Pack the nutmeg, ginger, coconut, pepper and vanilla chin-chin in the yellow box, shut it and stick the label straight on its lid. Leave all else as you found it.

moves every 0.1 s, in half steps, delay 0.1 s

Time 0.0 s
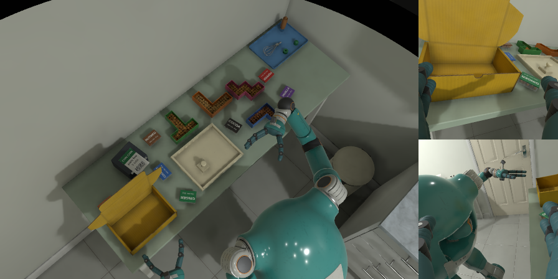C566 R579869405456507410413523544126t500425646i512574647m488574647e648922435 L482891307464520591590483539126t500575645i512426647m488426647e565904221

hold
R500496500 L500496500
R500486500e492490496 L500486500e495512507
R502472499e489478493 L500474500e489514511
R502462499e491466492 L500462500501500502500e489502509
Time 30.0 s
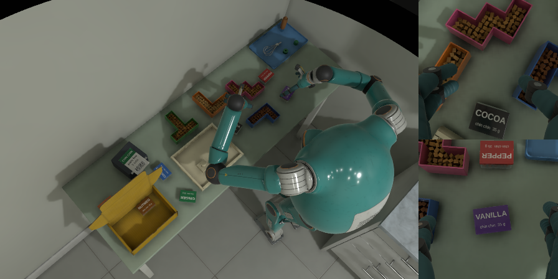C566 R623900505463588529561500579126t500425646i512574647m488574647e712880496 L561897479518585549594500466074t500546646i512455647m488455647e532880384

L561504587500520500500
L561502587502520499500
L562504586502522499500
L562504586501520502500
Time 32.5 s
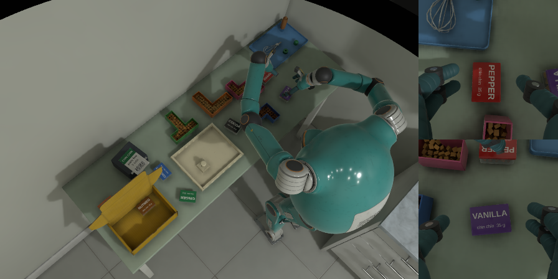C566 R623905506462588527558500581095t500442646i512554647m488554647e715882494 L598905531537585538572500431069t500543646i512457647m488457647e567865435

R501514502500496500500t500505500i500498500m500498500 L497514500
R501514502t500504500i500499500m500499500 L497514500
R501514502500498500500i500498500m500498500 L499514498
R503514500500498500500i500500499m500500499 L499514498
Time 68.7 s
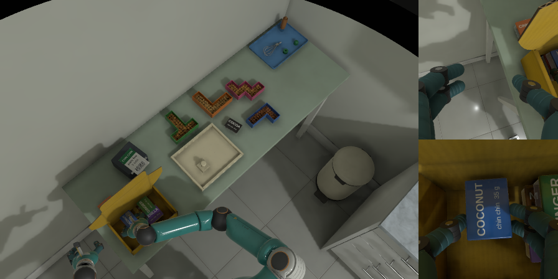C566 R445914338464586537572500569049t500467646i512533647m488533647e537878336 L408889308476582553591500541058t500539646i512463647m488463647e429873210

Rt500497500i500504500m500504500
Rt500497500i500504500m500504500
Rt500497500i500503500m500502500
hold
hold
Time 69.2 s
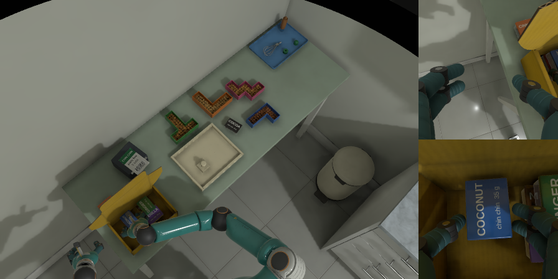C566 R445914338464586537572500569057t500463646i512537647m488537646e537878336 L408889308476582553591500541058t500539646i512463647m488463647e429873210

hold
R502490499 L511502501499498498500t500491500i500509500m500508500
R503478498 L522506503499494498500t500498500i500501500m500501500
R506464498502496499500 L539510505500488500500t500495499i500504499m500504499
R507454499503490498500t500504500i500496500m500496500 L558516505497484500500t500494500i500506500m500505500
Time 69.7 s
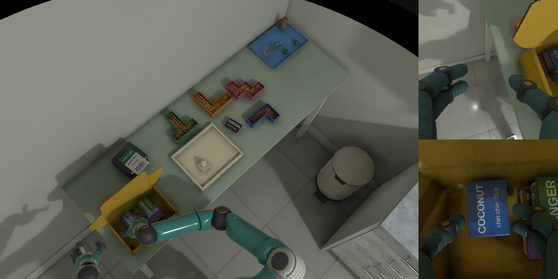C566 R446911338464586537572500570057t500463646i512537647m488537646e537877337 L411890308475582551590500544051t500534646i512467647m488466647e429874211

R510446503506484495500t500511500i500488500m500488500 L572520507497482500500t500494500i500505500
R511442504508478494500t500503500i500497500m500498500e502468529 L581522510499480498500t500495500i500505500m500505500
R513442507511472494500t500502500i500498500m500498500e506464533 L584522510499478498500t500499500i500501500m500501500
R515444509512468493500t500501500i500499500m500499500 L583522508497478500500t500496499i500503499m500503499
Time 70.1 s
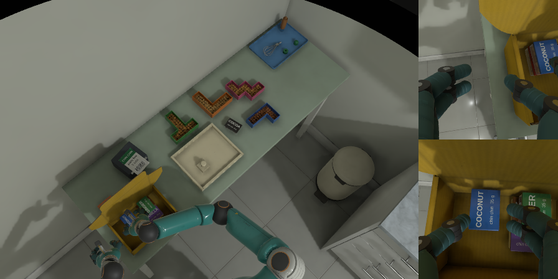C566 R448899338462585536561494579045t500469646i512531647m488531647e537872341 L428894310469583546582500557039t500528646i512472647m488472647e433879217

R513444510513466490500t500506499i500495499m500495499 L576518509499480498500t500498500i500503500m500503500
R511446511513466490500t500504500i500496500m500497500 L565518508499482498500t500497499i500502500m500502500e524516540
R511444511513466490500t500501500i500499500m500499500 L545512505499488498500t500494498i500504499m500504499
R514444512511466491500t500503499i500497499m500498500 L527508502499492498500t500501500i500501500m500501500
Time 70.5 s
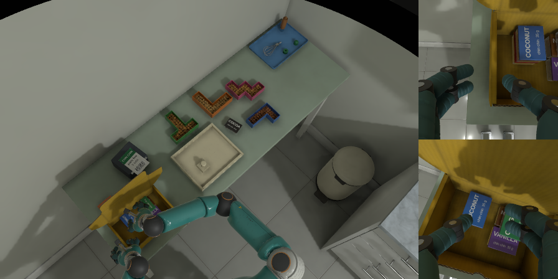C566 R451886340458584534538482591039t500472645i512528647m488528646e539865348 L443898311463584540573500568034t500525645i512475646m488474646e439885226

R513446510511466491500t500502500i500497500m500497500 L513504500t500502501
R513446510512466493500t500503500i500498500m500499500
R513444510514466492500t500505499i500496499m500496499 L500500500
R513446510513466490500t500499500i500499500m500499500e512454521
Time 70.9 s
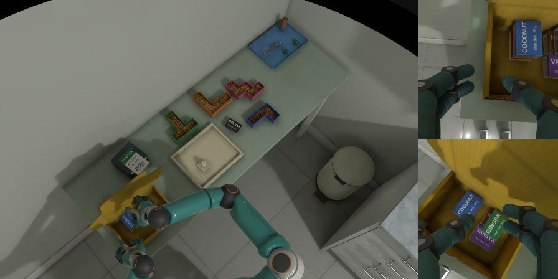C566 R454874343455584531512471595034t500475645i512525646m488526646e542857353 L446899311462584539572500570034t500526645i512475646m488475646e441886229

R513446510511466491500
R513446513511468491500i500501501m500500501
R513446513513468490500
R511444514514466492500
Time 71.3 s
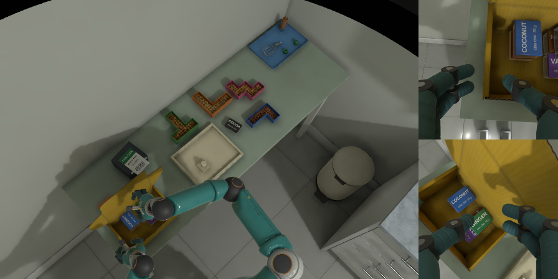C566 R457862345454585527485463592034t500474645i512525647m488525647e544847357 L446899311462584539572500570034t500526646i512475646m488475646e441886229

R509448518512466493500
R505452526511466491500
R501456537513466490500
R496462544514468492500
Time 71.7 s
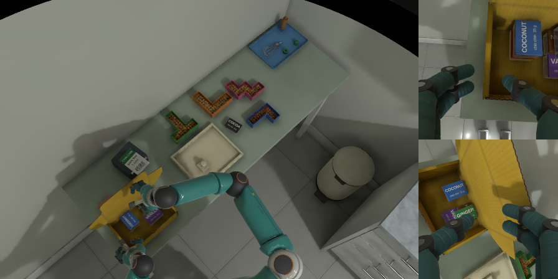C566 R458851350453585522459456580034t500474645i512525647m488525647e547839360 L446899311462584539572500570034t500526646i512475646m488475646e441886229

R495472545512470493500
R493480543509474493500
R493486533506482495500
R496490521505488496500
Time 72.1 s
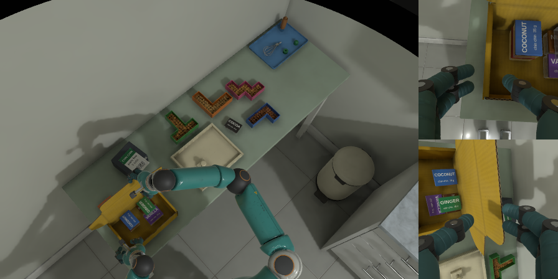C566 R457845359453586519441454566034t500474645i512525647m488525647e548833360 L446899311462584539572500570034t500526646i512475646m488475646e441886229

R497496510
hold
R500502500
hold
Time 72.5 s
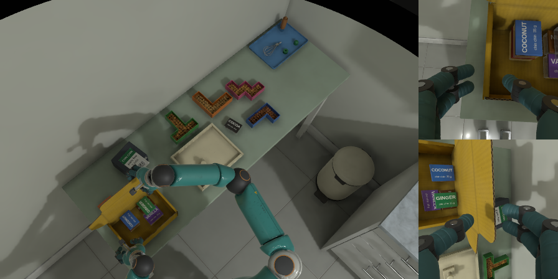C566 R457844361453587518438453563034t500474645i512525647m488525647e548831360 L446899311462584539572500570034t500526646i512475646m488475646e441886229

Rt500504500i500496500m500496500 Lt500498500i500502500m500502500
R497504502499500498500t500502499i500497499m500497499 L497504502t500496499
R491512505495500497500t500507498i500494498m500494498 L495512507t500498500
R485520507492500493500t500501500i500499500m500499500 L490522510t500495498i500503499m500503499
R480528510491500492500t500504500i500497500m500497500 L486528511t500497500i500503500m500503500
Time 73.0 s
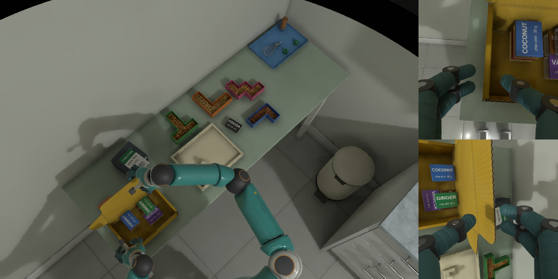C566 R456845362455587517438455564027t500477644i512521646m488522646e547832360 L445900312462584539572500570030t500523645i512477646m488477646e441886229

R480530510492500493500t500500501i500499501m500499501 L487530513t500499500i500501500m500501500
R482530506t500503501i500496500m500496500 L487530513t500496499i500504499m500503499
R488524504499500498500t500503501i500496500m500496500 L490522510t500500501i500500501m500500501
R494516502t500499500i500499500m500499500 L493514508t500495499i500504499m500504499
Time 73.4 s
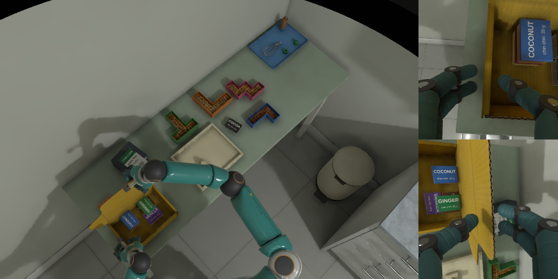C566 R452851363459590512436462566022t500480645i512519646m488519646e543833357 L442907315462584539572500570024t500520645i512479646m488479646e442888227

R497506500t500505498i500496499m500496499 Lt500501501i500501501m500501501
Rt500501500i500501500m500501500 L500502500t500497500i500502500m500502500
R500500500t500506499i500497499m500497499 Lt500502501i500499501m500500501
Rt500501501i500498501m500498501 Lt500496500i500504500m500504500
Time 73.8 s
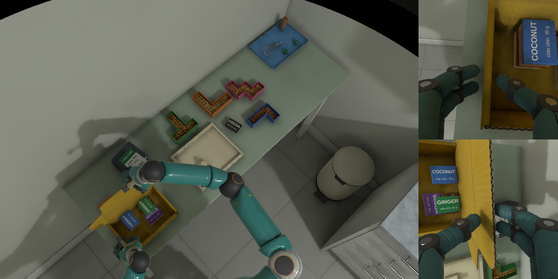C566 R451853364459590512435462566016t500483644i512516646m488516646e542834357 L441908316462584539572500570020t500518645i512482646m488481646e443888227

Rt500503501i500497501m500497501 Lm500504500
Rt500503501i500497501m500497501 Lt500496500i500505500m500505500
Rt500504500i500495500m500495500 Lt500496500i500505500m500504500
Rt500505500i500494500m500494500 Lt500496500i500505500m500505500
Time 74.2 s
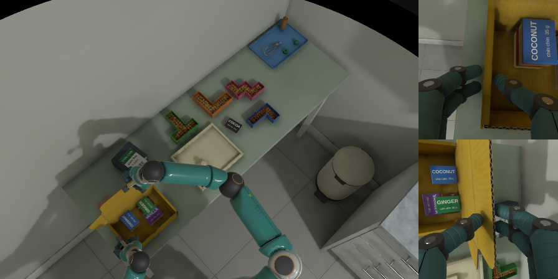C566 R451854364459590512435462566010t500486645i512514647m488514647e542834357 L441908316462584539572500570013t500515645i512485646m488485646e443888227

Rt500505500i500494500m500494500 Lt500496500i500505500m500505500
Rt500505500i500494500m500494500 Lt500501500i500500499m500502500
Rt500502499i500497499m500498499 Lt500496498i500504498m500503498
Rt500507496i500493496m500495497 Lt500490496i500508497m500507497
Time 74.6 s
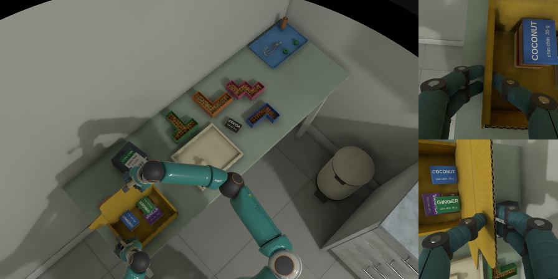C566 R451853364459590512435462566001t500490646i512509648m488508647e542834357 L441908316462584539572500570008t500513645i512488647m488488647e443888227

Rt500512493i500490494m500492495 Lt500486494i500511496m500510496
Rt500514493i500489494m500491495
Ri500489495m500491496 Lm500510496
hold
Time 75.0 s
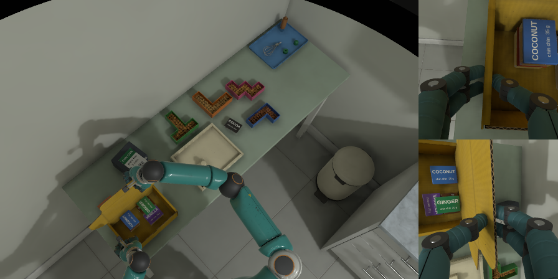C566 R451854364459591512435462566000t500491645i512508646m488506646e542834357 L441909316462584539572500570005t500511645i512489646m488489646e443888227

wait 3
R500498500
hold
hold
R506498495504500505500
R511500489510500510500
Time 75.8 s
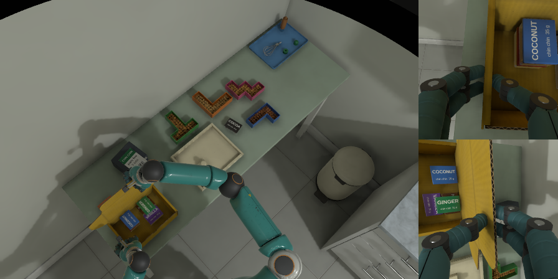C566 R451854364459590512436462566000t500491645i512508646m488507646e542834357 L441908316462584539572500570005t500511645i512489646m488489646e443888227

R521506481517502515500
R526510475522502521500
R526514475525500526500e554532524
R524518476527500525500
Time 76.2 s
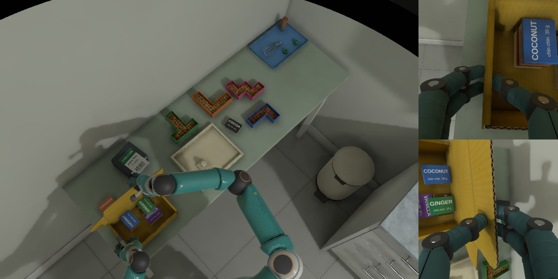C566 R455855359447581525443444560000t500492645i512508646m488507646e550839361 L441909316462584539572500570005t500511645i512489646m488489646e443888227

R521524478527500525500
R518530481527500525500
R516532485527500525500t500510496i500486494
R511536489527500525500t500507497i500483492m500487494
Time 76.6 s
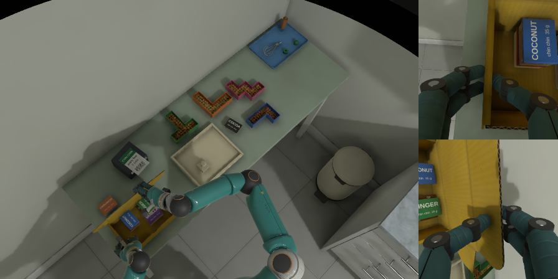C566 R459857355432562540456422546000t500496643i512511647m488509647e560847364 L441909316462584539572500570005t500511645i512489646m488489646e443888227

R509540493526500523500
R508544494526500523500t500503499i500481491m500485493
R504548499526500523500t500505499i500484494m500487495
R500550503527502522500e524556489
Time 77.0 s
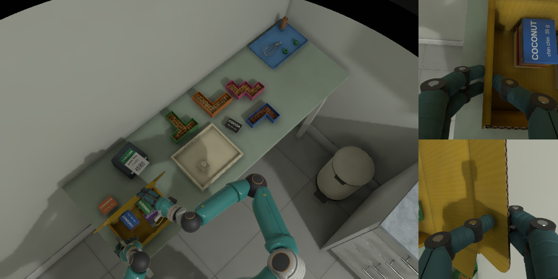C566 R461861352422537550474408528000t500499641i512513648m488511647e567857364 L441909316462584539572500570005t500511645i512489646m488489646e443888227

R497550505527502522500e522554485
R495550507526500523500e522558483
R495550509526500523500e521558478
R493544511527502525500e517554476
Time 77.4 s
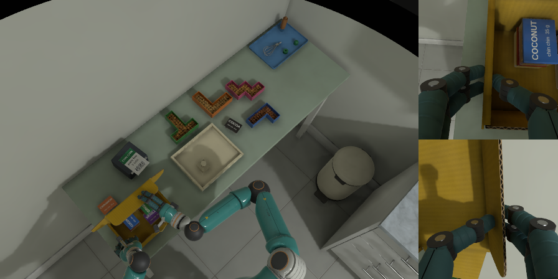C566 R461868353417510555494401508000t500500641i512514649m488513649e572868361 L441909316462584539572500570005t500511645i512489646m488489646e443888227

R491540512529502523500t500505497i500485494m500484493
R490540513527502522500
R487538516526502523500
R487538516523502520500
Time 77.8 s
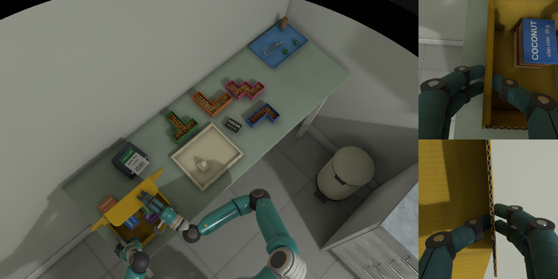C566 R459873355418482555514402487000t500498642i512513649m488513649e574879356 L441909316462584539572500570005t500511645i512489646m488489646e443888227

R490532513517500515500
R492526509512500509500t500508495i500487494
hold
R497516505
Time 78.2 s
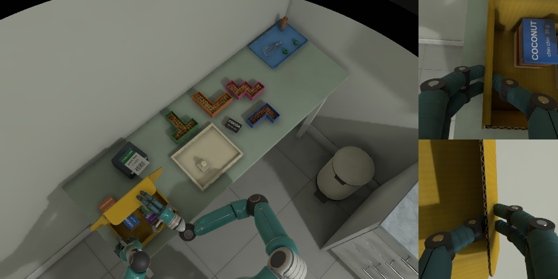C566 R458876356421465551525406475000t500497642i512513648m488514649e573885352 L441909316462584539572500570005t500511645i512489646m488489646e443888227

hold
hold
R501508502495502494500t500507497i500491497m500488496
R504504499489502489500t500502499i500497499m500496499e506490508 Lt500490495i500507497m500507497
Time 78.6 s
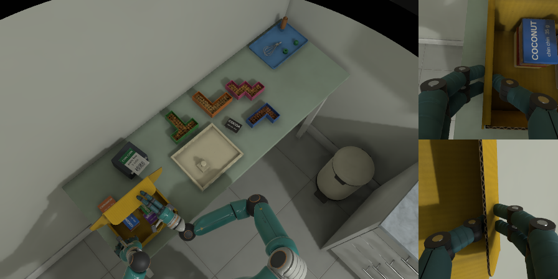C566 R458877356421466551525406475000t500497642i512513648m488514649e573885352 L441909316462584539572500570005t500511645i512489646m488489646e443888227

R509496495481502482500t500499500i500501500m500501500 Lt500497499i500503499m500502499
R511488494477502477500t500498500i500502500m500502500 Lt500501500i500499500m500499500
R511480494473500473500t500497500i500503499m500502499 L500500500498502501500t500502500i500498500m500498500
R509470495472500471500t500495500i500503499m500503499e495456529 Lt500503500i500497500m500497500
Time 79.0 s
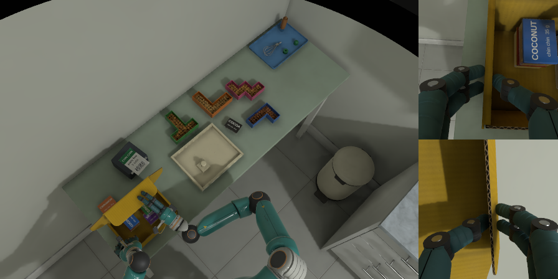C566 R460874355418484555512401489005t500495643i512517649m488518649e575882354 L441908316462584539572500570008t500513645i512488646m488488646e443888227

R508466494473500473500t500486502i500508498m500508498e487448528 L500500500500500500500t500504500i500496500m500496500
R511466491473500473500t500484503i500509498m500509498e484448525 L500498500t500511500i500490500m500490500
R522464485472500474500t500487502i500507498m500505498e487448523 L502488496m500491500
R532468485469500474500t500494501i500500499m500499499e493450521 L508482491i500493500m500493500
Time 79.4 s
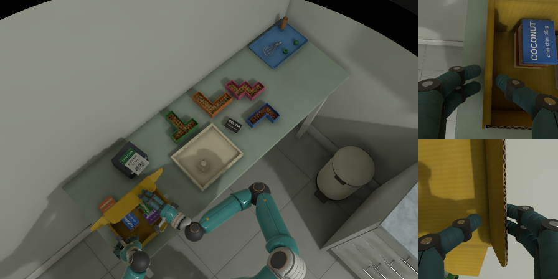C566 R462867353418513555491401509027t500481645i512525647m488525647e573871360 L441908315462584539572500569022t500520645i512481646m488481646e442888227

R539468492469500476500t500497500e506450521 L509468488500506500500
R542472502470498481500e522452521 L504460486500512500500t500500501i500499500m500499500
R541476516466496483500t500499500 L493458488501520502500t500499500
R536480530464496487500 L479460493501528502500e469472471
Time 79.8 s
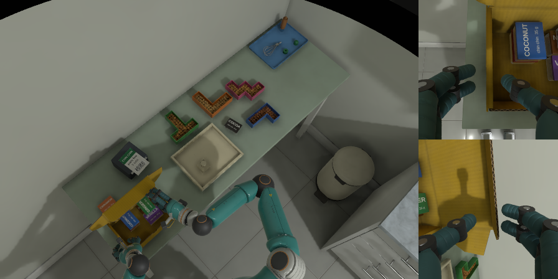C566 R471861352421538549475408531030t500476645i512524646m488523646e575861365 L442900313465584542576500565031t500524646i512477647m488477646e440886227

R531486536464498487500 L470460498503534500500
R528494542464498487500 L468462498503536500500
R523500545464496487500 L466466499503536500500t500501500
R520506548464496487500 L464464500504536502500
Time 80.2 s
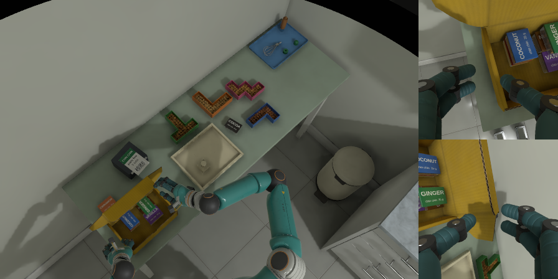C566 R478859360425557534466423554030t500476645i512524646m488523646e585852368 L436892312476583551590500543030t500523645i512477647m488477646e434880220

R514512550464498487500 L466462499504538502500
R509516547466498489500 L466464499503538500500
R502518544464496490500 L464464500503536500500
R499522544464496487500 L466462502504536502500
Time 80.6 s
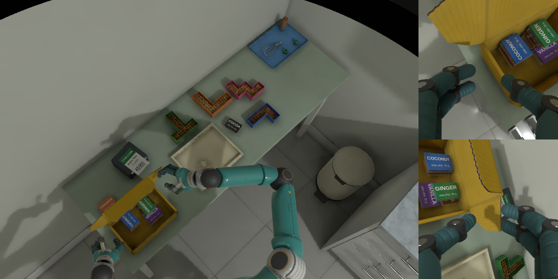C566 R481861370430570515458443571030t500476645i512524646m488523646e591849368 L429883312491581558599500516031t500524645i512477647m488477646e430873214

R499524544466496489500 L467462500504538502500
R499524544466498489500 L466464499503538500500
R497524545464498487500 L466466502503538500500
R497524545467498488500 L465470504502536503500
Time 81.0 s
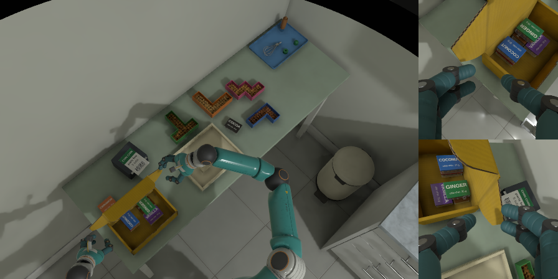C566 R481866379437577493453468582030t500476645i512524646m488523646e587850368 L422875313508579560599500487031t500524645i512477647m488477646e426867213

R498526542467498488500 L466476512502536503500
R498522540469498489500 L466484519503536500500
R499516531478498492500 L467494526503536500500
R500512520486500496500 L468500528502534503500
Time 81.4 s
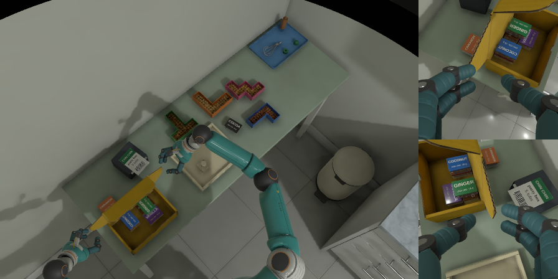C566 R481871388443578473449493586030t500476645i512524646m488523646e576849368 L415870316524578558592502461031t500524645i512477647m488477646e425861219

R500506510493500498500 L478500520502524503500
L487500513501516502500
L492502506
hold
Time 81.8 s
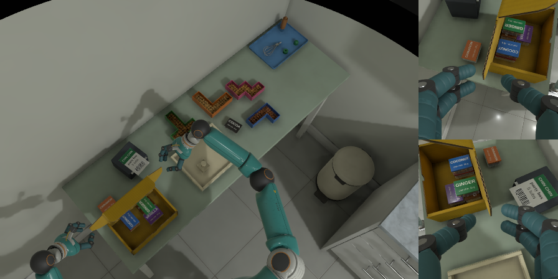C566 R481871389445577469448498586030t500476645i512524646m488523646e572848368 L410870320532577554584503445031t500524645i512477647m488477646e425855228

R500502500
L500500500500500500500
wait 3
R500502500
hold
hold
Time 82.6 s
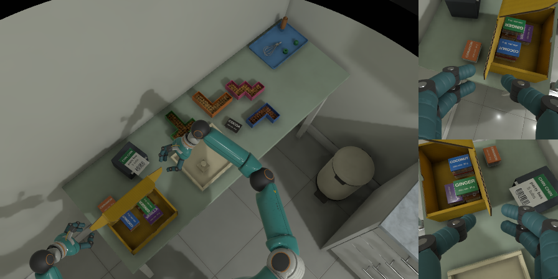C566 R481872389445577469449498586030t500476645i512524646m488523646e572848367 L410870320532578554584503445031t500524645i512477647m488477646e426855229

hold
R496504498t500501500m500499500 L502504503t500498500i500501500m500501500
R492508496t500506498i500496499m500495499 L505510506t500493498i500505499m500505499
R487512493t500502500i500499500m500499500 L506518511500498500500t500498500i500502500m500502500
R481516489t500506499i500496500m500496499 L508524514t500494498i500505499m500505499
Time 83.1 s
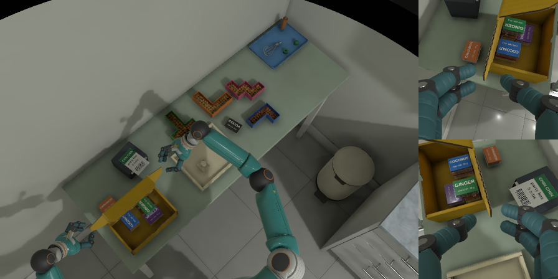C566 R480873389445577469448498586027t500478645i512523646m488522646e572849367 L411871320532578554584503445027t500522645i512478646m488478646e426856229

R480520488500498500500t500502501i500497501m500497501 L510528515500498497500t500500501i500501501m500501501
R479524489i500497501 L511528517t500497499i500503499m500503499
R480524490t500499500i500501500m500501500 L510526520t500500502i500502501m500501501
R483524491t500506499i500496499m500496499 L509524518t500498499i500503499m500502499
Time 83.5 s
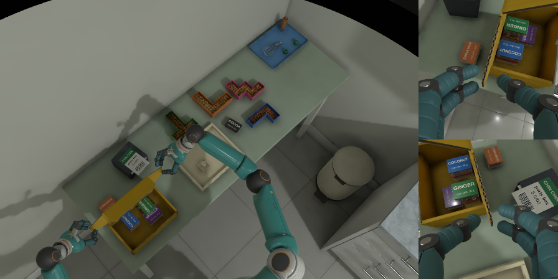C566 R475877386445577468448498585020t500482645i512520647m488518647e569851366 L413877324533577555584502447021t500519645i512481646m488481646e427859231

R488518491t500500501i500497500m500499500 L507518512t500492497i500507498m500506498
R492512493t500504499i500496499m500496499 L506512508t500498500i500501500m500501500
R496504498t500498501i500499501m500500501 Lt500495499i500504499m500504499
Lt500505502i500497501m500497501
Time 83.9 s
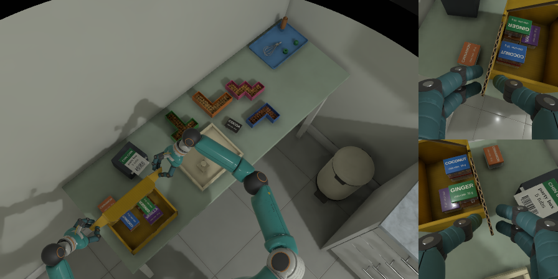C566 R472881385445577468448498585016t500484645i512517646m488516646e567853365 L415881327532577555584502447011t500514643i512486645m488485645e428861233

R500500500 Lt500504502m500498501
Rt500504500i500496500m500496500 Lt500500501i500501501m500501501
Rt500505500i500494500m500494500 Lt500497501i500503501m500503501
Rt500505500i500494500m500494500 Lt500496500m500504500
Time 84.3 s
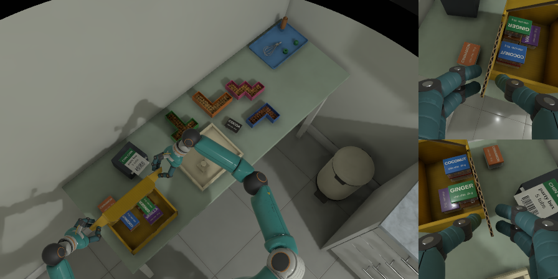C566 R472881385445577468448498585015t500484646i512516647m488516647e567853365 L415881327532577555585502447016t500517645i512484646m488484646e428861233

Rt500505500i500494500m500494500 Lt500496500i500505500m500504500
Rt500505500i500494500m500494500 Lt500495500i500505500m500505500
Rt500505500i500494500m500494500 Li500505500
Rt500503498i500498498m500496498 Lt500496500i500505500m500505500
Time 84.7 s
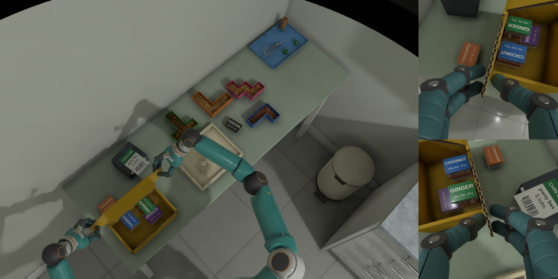C566 R472881385445577468448498585003t500490646i512509647m488510648e567853365 L415881327532577555585502447006t500511645i512489647m488488647e428861233

Rt500508496i500495497m500492496 Lt500495500i500505500m500499500
Rt500514492i500492495m500488493 Lt500495498i500503498m500504498
Ri500492496m500488494 Lt500490495i500507496m500509496
Rt500514493i500492496m500488494 Lt500487492i500510494m500513494
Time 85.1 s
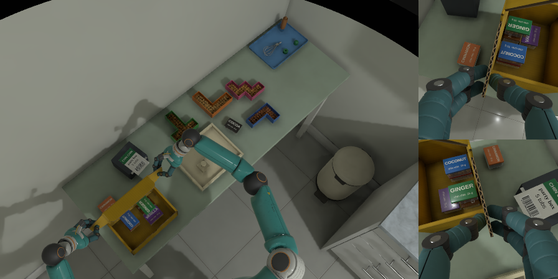C566 R472881384445577468448498585000t500491645i512505645m488508647e567853365 L415881327532577555585502447000t500508646i512493647m488489647e428861233

Ri500492497 L500500500
Lt500487493i500511495m500513495
Lt500487494
hold
hold
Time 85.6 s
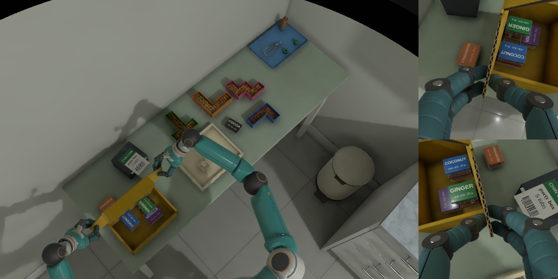C566 R472881384445577468448498585000t500491645i512505646m488508647e567853365 L415881327532577555584502447000t500507645i512494646m488491646e428861233

hold
R502498499500504500500 L502500499500496500500
R505498496500510500500 L505500496500492500500
R507498492500516500500 L508500491500484500500
R510498490498520501500 L510500490500478500500
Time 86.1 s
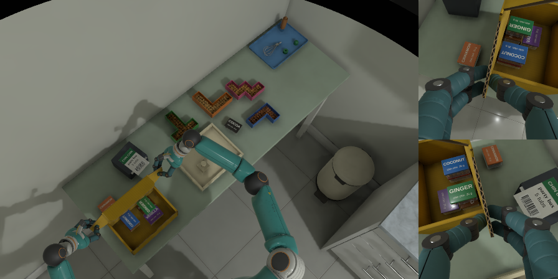C566 R473881384444577470451498587000t500491645i512505646m488508647e569854366 L415881327531577556586503449000t500507645i512494646m488491646e428862231

R510498487498526501500 L513500490500474500500
R509498485500530500500 L515500490500472500500
R506498482500530500500e539502505 L518500491500470497500
R507498479498530501500i500493497m500486494e537500504 L519500492502470499500
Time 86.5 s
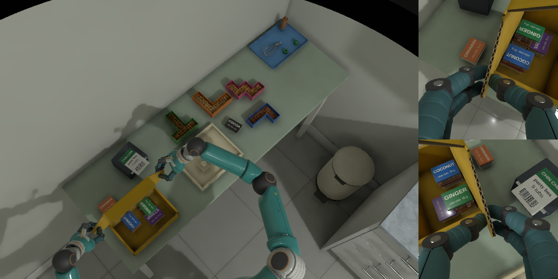C566 R474881382439577481468498595000t500492645i512505645m488509647e577857366 L418881325519577560594503466000t500507645i512494646m488490647e428866225

R505498478498532501500 L522500495502468499500
R501500476498532501500 L523500497502468499500
R497498474498532501500 L523500500502468499500e503508490
R497498474498532501500 L525500503502468499500
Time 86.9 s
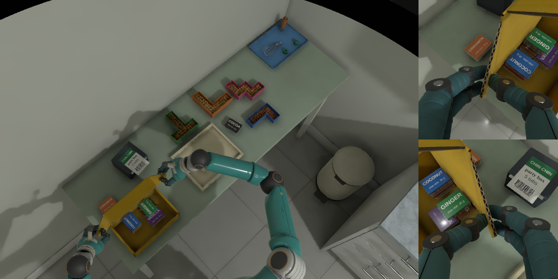C566 R476881378436577496492498600000t500492644i512506646m488509647e584857367 L421881323505577564599502490000t500507645i512494646m488490647e429870220

R496500475498530501500 L527502505502468499500
R496502475500530503500 L527504505502470499500
R495502474501532504500i500490496 L527504505503470500500
R492502473501532504500 L528506506503468500500
